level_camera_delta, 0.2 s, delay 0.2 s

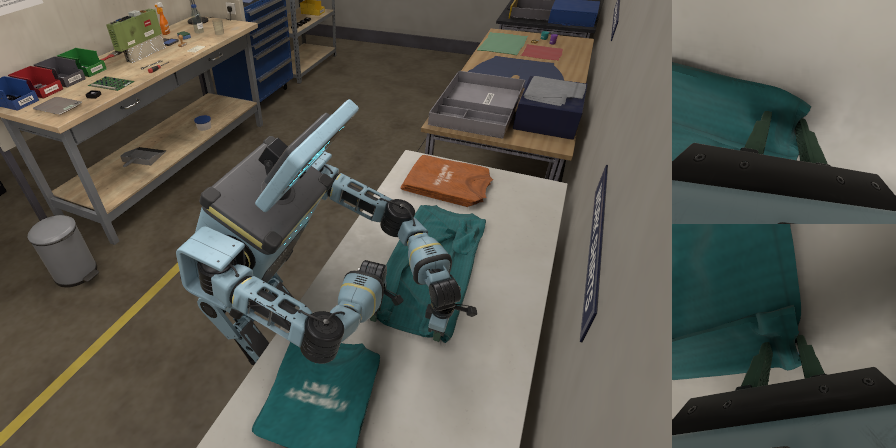R 88 1197 979, 6 99 11, -36 12 -92, 35. L 281 1198 896, 4 99 10, -41 11 -90, 35. Base. Camera 2013, -2 64 77, 100 3 0

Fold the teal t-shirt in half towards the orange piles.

R503502506506500498488 L504503507505500498488 B500500500
